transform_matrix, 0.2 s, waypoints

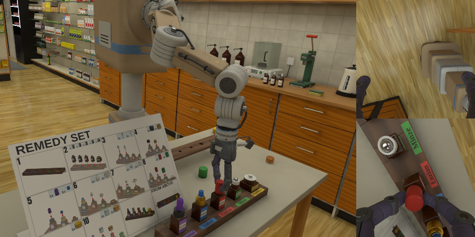R 21 -698 101, 0 0 -100, -25 -97 0, 19, tips 0 -20 145, 0 15 146. L 344 322 418, 0 0 -100, 0 -100 0, 126, tips 0 75 146, 0 -74 147. Base. Camera -454 -1267 547, 46 82 -33, 88 -47 6
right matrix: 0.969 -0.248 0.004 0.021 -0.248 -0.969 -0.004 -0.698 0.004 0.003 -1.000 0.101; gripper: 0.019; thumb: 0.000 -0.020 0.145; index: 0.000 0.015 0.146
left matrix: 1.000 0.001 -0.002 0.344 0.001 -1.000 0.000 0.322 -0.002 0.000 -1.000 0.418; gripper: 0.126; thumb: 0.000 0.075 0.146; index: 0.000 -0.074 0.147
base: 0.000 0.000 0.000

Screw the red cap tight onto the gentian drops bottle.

right matrix: 0.973 -0.230 0.003 0.020 -0.230 -0.973 -0.003 -0.697 0.003 0.002 -1.000 0.099; gripper: 0.005; thumb: 0.000 -0.018 0.145; index: 0.000 0.013 0.145
left matrix: 1.000 0.001 -0.003 0.345 0.001 -1.000 0.001 0.322 -0.003 -0.001 -1.000 0.418
